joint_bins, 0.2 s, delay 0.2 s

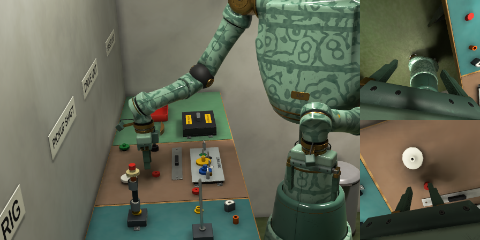R joints 11 28 3 77 63 -109 82, 389 -441 68, 0 1 -100, -82 -57 0, 40. L joints 13 -2 -17 97 54 -138 71, 388 136 125, 0 0 -100, 0 -100 0, 110. Torso joints 492. Base. Camera 1497 508 808, -75 -54 -38, -57 82 -6

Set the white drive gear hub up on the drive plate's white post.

144 130 124 101 123 141 112 93 128 128 128 128 128 128 128 255 128 128 128 128
